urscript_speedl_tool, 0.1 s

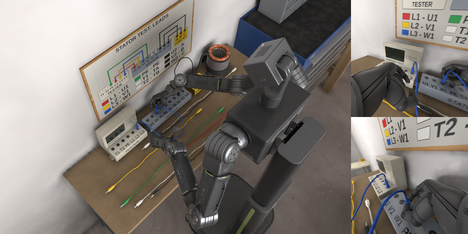R -90 1469 948, -18 70 -70, -97 0 25, 2, tips 17 28 91, 15 48 92, 6 38 53, -8 36 47, -19 35 43. L -76 1426 796, 5 69 72, 100 0 -8, 9, tips 15 -24 90, 15 -54 92, 5 -37 62, -8 -34 56, -18 -32 50. Base. Camera 2383, 0 85 53, 100 -1 0

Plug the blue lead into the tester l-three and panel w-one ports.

speedl(in_tool([-0.021, -0.011, 0.018, 0.00, 0.00, 0.00]), a=5) # right
rq_move(255) # right
set_thumb([0.000, 0.021, -0.019]) # right
set_index([0.006, -0.020, -0.020]) # right
set_middle([0.000, 0.000, 0.000]) # right
set_ring([0.000, 0.000, 0.000]) # right
set_little([0.000, 0.000, 0.000]) # right
speedl(in_tool([0.000, 0.000, 0.000, 0.00, 0.00, 0.00]), a=5) # left
rq_move(227) # left
set_thumb([0.000, 0.000, 0.000]) # left
set_index([0.000, 0.000, 0.000]) # left
set_middle([0.000, 0.000, 0.000]) # left
set_ring([0.000, 0.000, 0.000]) # left
set_little([0.000, 0.000, 0.000]) # left
set_base([0.000, 0.000, 0.00])
